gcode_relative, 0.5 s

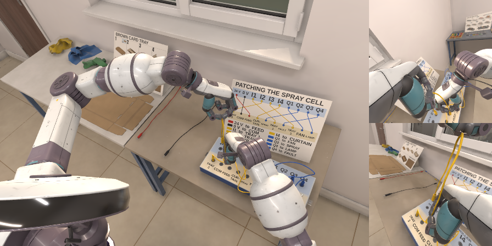R 634 -50 173, -15 24 -96, 87 49 -1, 0, tips 24 44 133, 28 65 135, 9 54 89. L 661 -22 375, -16 -18 -97, -74 67 0, 0, tips 24 -50 134, 28 -65 136, 8 -55 85. Base. Camera 165 -299 1084, 46 43 -78, 54 -83 -14

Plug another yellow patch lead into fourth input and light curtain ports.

T1 G91 G1 X3.1 Y-36.8 Z59.7
T1 M100 (thumb) -0.7 1.0 0.3
T1 M100 (index) 0.0 -1.3 0.3
T1 M100 (middle) 0.1 -0.1 -6.0
T2 G91 G1 X-5.0 Y41.8 Z10.9 A0.1 B0.2 C0.9 S0.0
